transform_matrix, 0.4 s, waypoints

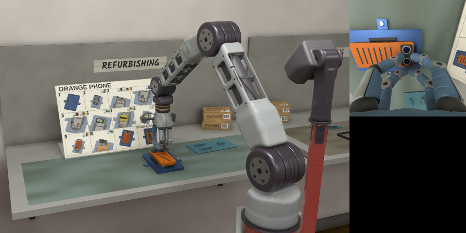R 714 -428 45, 2 0 -100, 51 -86 1, 10, tips 18 -13 145, 18 13 145, -18 5 145, -18 -5 145. Base. Camera 436 1169 661, 14 -95 -29, -99 -14 1
matrix: 0.858 0.513 0.016 0.714 0.513 -0.858 -0.001 -0.428 0.013 0.009 -1.000 0.045; gripper: 0.010; thumb: 0.018 -0.013 0.145; index: 0.018 0.013 0.145; middle: -0.018 0.005 0.145; ring: -0.018 -0.005 0.145
base: 0.000 0.000 0.000

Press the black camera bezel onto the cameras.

matrix: 0.859 0.513 0.003 0.714 0.513 -0.859 -0.006 -0.428 0.000 0.007 -1.000 0.036; gripper: 0.000; thumb: 0.018 0.005 0.136; index: 0.018 -0.012 0.133; middle: -0.018 -0.020 0.130; ring: -0.018 0.021 0.130
